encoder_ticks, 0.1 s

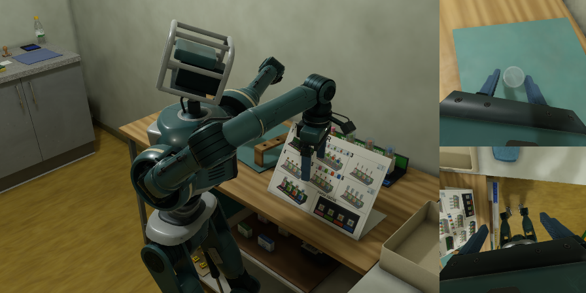R joints 134 18 -102 84 -49 97 -116, 413 -49 446, 0 0 -100, 0 -100 0, 110. L joints -12 102 -116 92 -28 -24 -108, -213 704 53, -40 50 -77, 78 62 0, 52. Torso joints 441. Base. Camera 691 -1011 1073, -43 75 -50, 88 48 -4
3574,2257,882,3004,1491,3155,724,110,1917,3210,729,3100,1729,1777,821,52,441,0,0,2048

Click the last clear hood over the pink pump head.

3574,2256,882,3004,1491,3155,725,110,1915,3211,732,3100,1732,1781,816,52,441,0,0,2048
